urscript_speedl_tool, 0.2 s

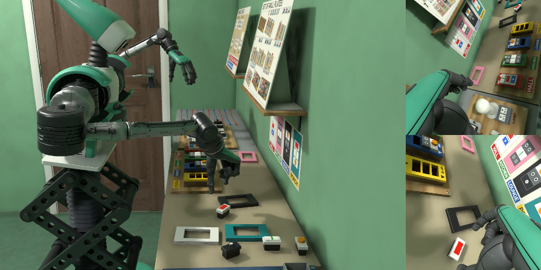R 47 442 972, -1 100 -2, 56 2 82, 40, tips 15 9 124, 15 85 126, 7 43 74, -10 40 66, -21 39 59. L -102 244 1636, 2 100 0, -73 1 68, 96, tips 15 12 123, 21 -106 124, 4 -106 125, -13 -107 122, -28 -104 102. Base. Camera 546, 0 29 96, 100 0 0

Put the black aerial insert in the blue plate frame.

speedl(in_tool([-0.211, -0.220, 0.011, -0.07, 0.02, 0.70]), a=5) # right
rq_move(147) # right
set_thumb([0.000, 0.000, 0.000]) # right
set_index([0.000, 0.000, 0.000]) # right
set_middle([0.000, 0.000, 0.000]) # right
set_ring([0.000, 0.000, 0.000]) # right
set_little([0.000, 0.000, 0.000]) # right
speedl(in_tool([0.000, 0.000, 0.000, 0.00, 0.00, 0.00]), a=5) # left
rq_move(0) # left
set_thumb([0.000, 0.000, 0.000]) # left
set_index([0.000, 0.000, 0.000]) # left
set_middle([0.000, 0.000, 0.000]) # left
set_ring([0.000, 0.000, 0.000]) # left
set_little([0.000, 0.000, 0.000]) # left
set_base([0.000, 0.000, 0.00])
